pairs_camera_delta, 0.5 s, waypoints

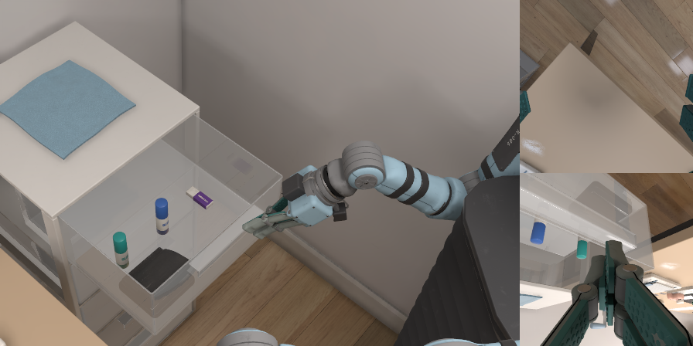R -4 93 1246, -72 45 52, 3 77 -63, 0. L -29 338 887, -8 63 77, 9 78 -62, 120. Camera 1249, 8 -63 -77

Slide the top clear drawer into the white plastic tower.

R: position x=-3 y=+30 z=+37 grip=+1 | L: position x=-3 y=+30 z=+37
